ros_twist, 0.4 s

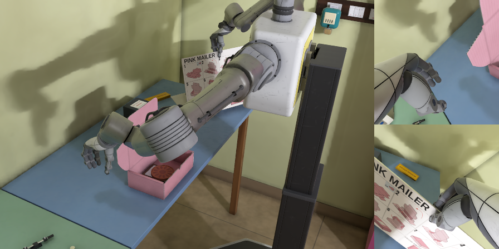R 428 -559 305, -16 10 -98, 86 -47 -18, 0, tips 17 44 134, 24 57 136, 6 56 136, -11 55 130. L 511 382 214, 0 0 -100, -94 33 0, 40, tips 14 -22 134, 25 -79 136, 6 -79 135, -11 -80 131. Base. Camera -160 1329 1051, 31 -80 -51, -92 -38 3

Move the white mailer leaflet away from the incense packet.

right_twist: {linear: {x: -0.024, y: -0.100, z: -0.003}, angular: {x: 0.00, y: 0.01, z: -0.58}}
right_gripper: {position: 0.000}
right_thumb: {thumb_x: 0.000, thumb_y: 0.000, thumb_z: 0.000}
right_index: {index_x: 0.000, index_y: 0.004, index_z: 0.002}
right_middle: {middle_x: 0.000, middle_y: 0.000, middle_z: 0.000}
right_ring: {ring_x: 0.000, ring_y: -0.002, ring_z: 0.000}
left_twist: {linear: {x: 0.000, y: 0.000, z: 0.000}, angular: {x: 0.00, y: 0.00, z: 0.00}}
left_gripper: {position: 0.040}
left_thumb: {thumb_x: 0.000, thumb_y: 0.000, thumb_z: 0.000}
left_index: {index_x: 0.000, index_y: 0.000, index_z: 0.000}
left_middle: {middle_x: 0.000, middle_y: 0.000, middle_z: 0.000}
left_ring: {ring_x: 0.000, ring_y: 0.000, ring_z: 0.000}
cmd_vel: {linear: {x: 0.000, y: 0.000}, angular: {z: 0.000}}
